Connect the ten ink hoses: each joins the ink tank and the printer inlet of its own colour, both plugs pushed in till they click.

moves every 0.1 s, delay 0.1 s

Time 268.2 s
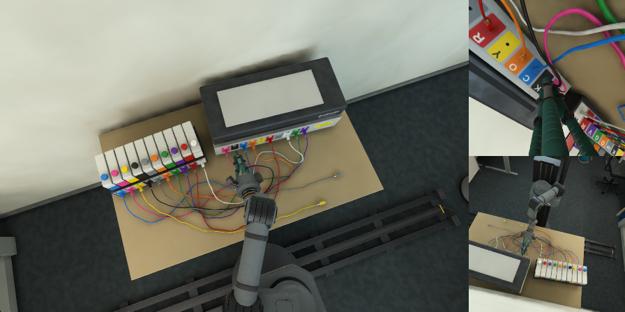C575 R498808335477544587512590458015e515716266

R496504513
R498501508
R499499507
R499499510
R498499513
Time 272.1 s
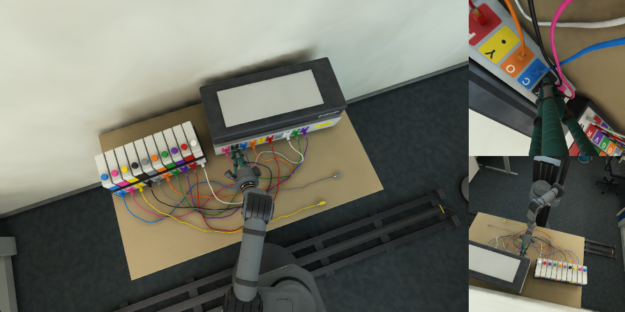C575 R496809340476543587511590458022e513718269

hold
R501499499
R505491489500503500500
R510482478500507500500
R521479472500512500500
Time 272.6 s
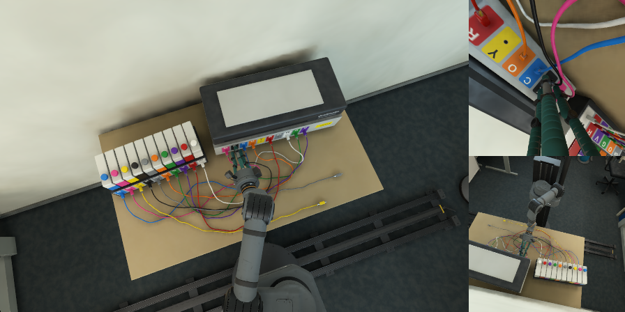C575 R499805336480543588509590458027e513714265

R533483473500516500500
R542491480500519500500
R547498487500520500500
R549502490500519500500
R550503491500519499500
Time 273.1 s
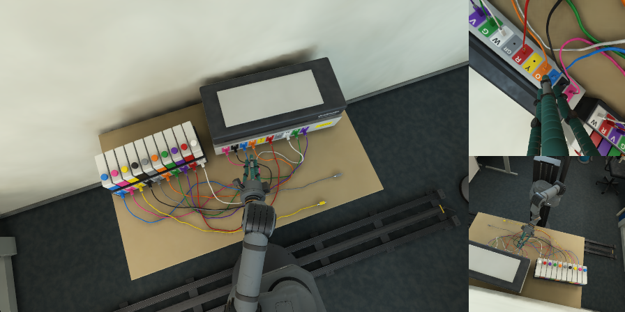C575 R521800326510543590495590457027e514709259

R549504491500520500500
R550504491500520500500
R550504491500520499500
R550504491499520500500
R549504491499520500500
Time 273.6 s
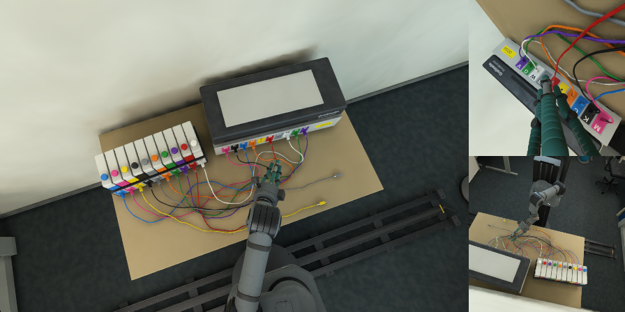C575 R549802321541544580479590461027e518711260

R549504491500519499500
R549505490500519499500
R550504490500520500500
R548504490500519500500
R548504490500519500500
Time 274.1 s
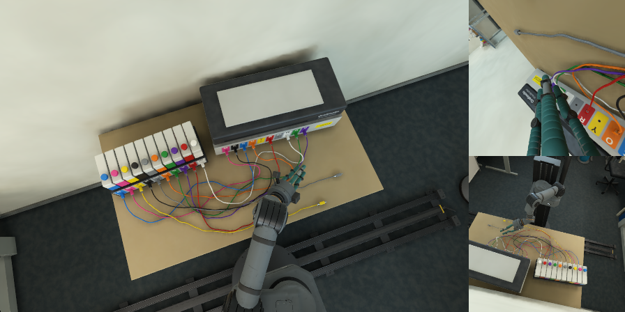C575 R576805316567544560467590471027e524714264

R544506491500519500500
R540508493499518500500
R534512495499517500500
R527515497500516500500
R519517499500514500500
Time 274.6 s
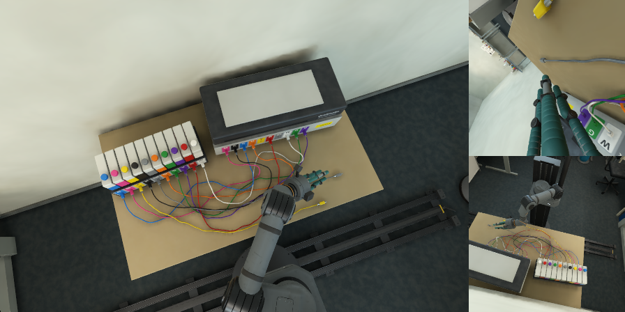C575 R596810313583544534460590483027e530721273

R512517500500511500500
R506511500500506500500
hold
hold
R499500500
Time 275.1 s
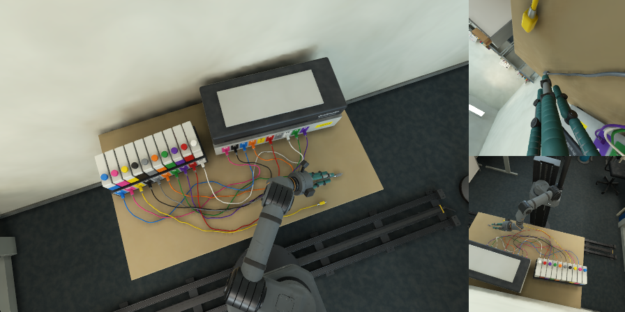C575 R600815313586544525458590487027e530726277

hold
R504500502
R512500502
R519501503
R521502504
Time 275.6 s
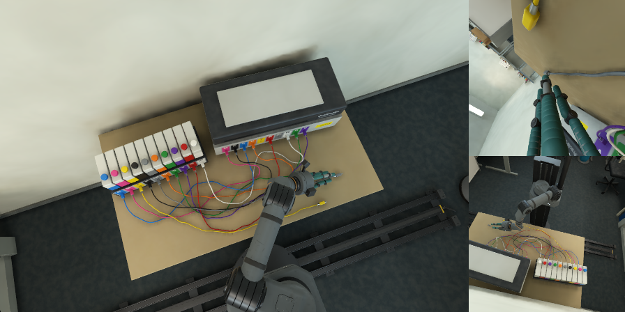C575 R604815314586544525458590487027e533727277

R520504504500499500500
R516506504
R512508503
R507511502
R503511501
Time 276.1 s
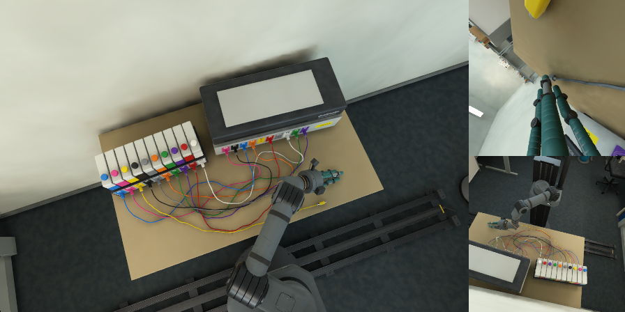C575 R612818316586544526458590487027e539731278

R501507500
R500502500501500500473
R500502499
hold
hold
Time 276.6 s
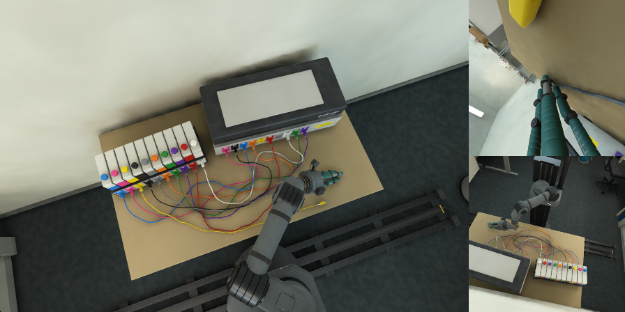C575 R612820316586543526458590488027e540733278

hold
hold
R501501499
hold
hold
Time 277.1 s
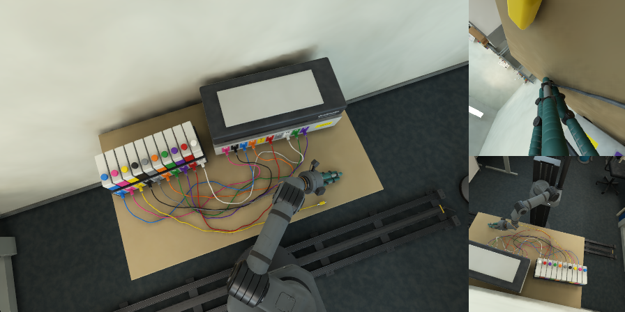C575 R613821316586544526458590488016e540733278

hold
hold
hold
hold
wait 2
R497485500499496500500
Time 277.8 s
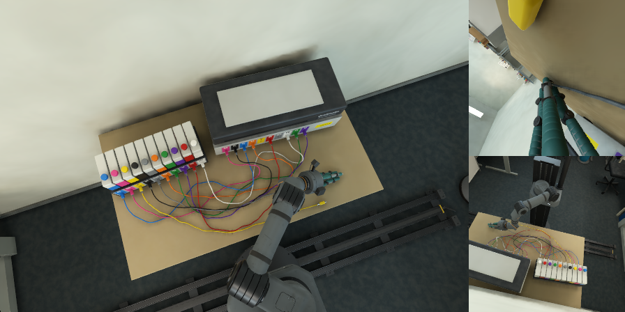C575 R613821316586544526458590488015e540733278

R493470500499491500500
R486463502500487500500
R480465504500484500500
R475475508500482500500
R473485511500481500500
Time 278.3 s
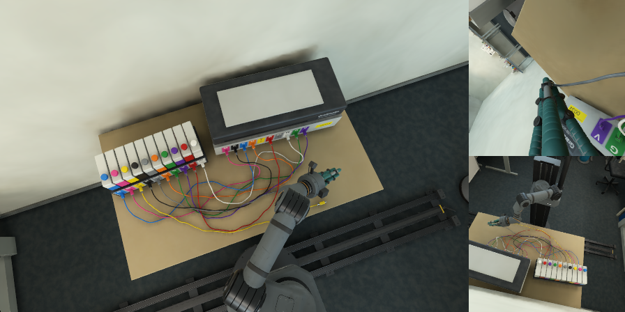C575 R602804318575544550463590475015e539715268

R471493512500481500500
R469497512500481500500
R468499512500481500500
R468499513501481501500
R468500513500481501500
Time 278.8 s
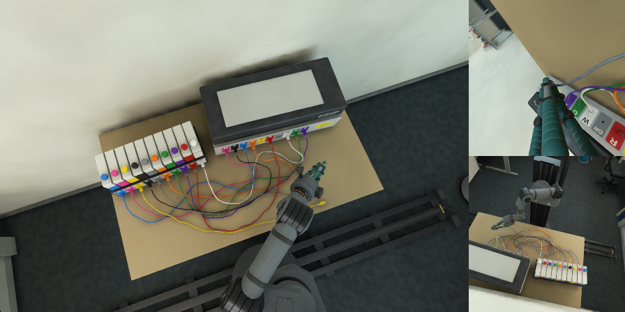C575 R585802324553544573474590464015e540711262

R469500512500481500500
R468500512500481500500
R469499511500481500500
R469499511500481501500
R469500511500481501500
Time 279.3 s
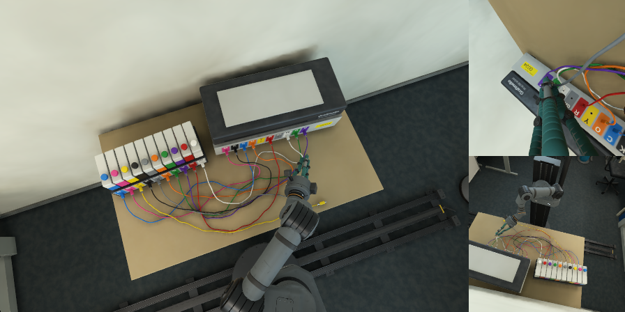C575 R568801330524544586488590457015e544710259

R470500512500481500500
R471501513500481500500
R474504515500482501500
R479506517500483501500
R483508518500484500500
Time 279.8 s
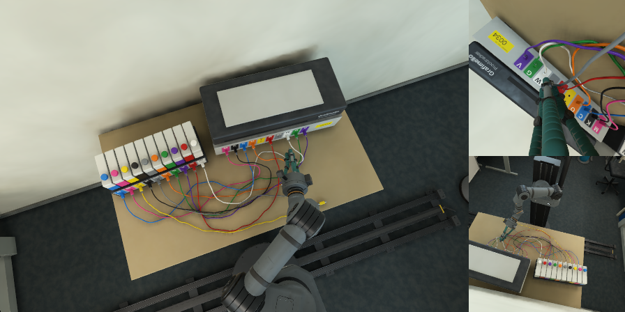C575 R554803337497545590501590456015e549712261

R487509519500485500500
R491511519500487500500
R495511517500489500500
R498506510
R500502503
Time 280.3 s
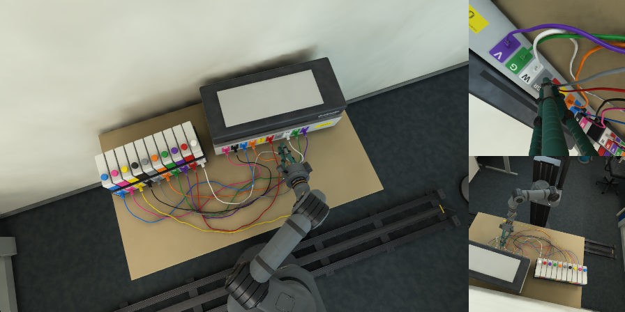C575 R550808346478544587510590457015e554719267

R500500500500500499500
hold
hold
hold
hold
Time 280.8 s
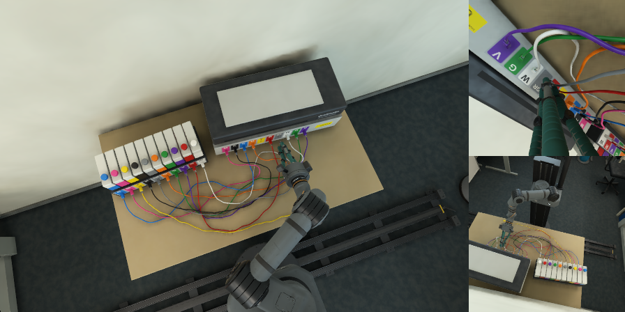C575 R549808346478545587511589457015e553719268

hold
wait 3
R499501505
R498502510
R497503511500499500500
R497502510
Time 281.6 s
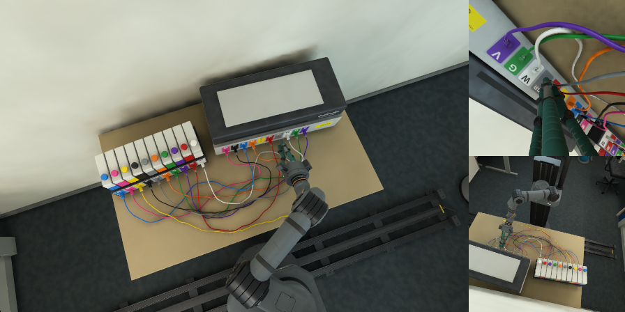C575 R549808349478545587511589457015e553720270

R497500508
R498500507
R498500507
R497500509
R496500513
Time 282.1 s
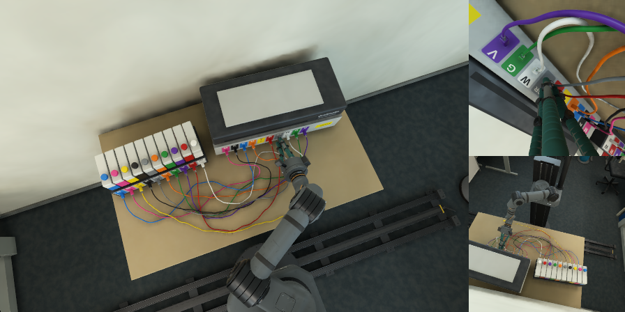C575 R548809352478545586511589456015e551720272

R495500515501500500500
R495500515
R496500510
R498500507
R500499503
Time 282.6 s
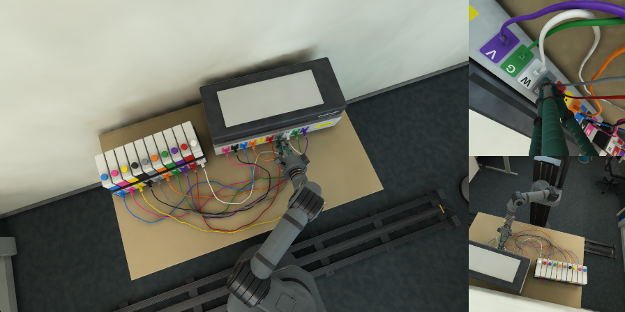C575 R547809354478546586511589456015e550720273

R501499501
R502499499
R502499498
hold
hold
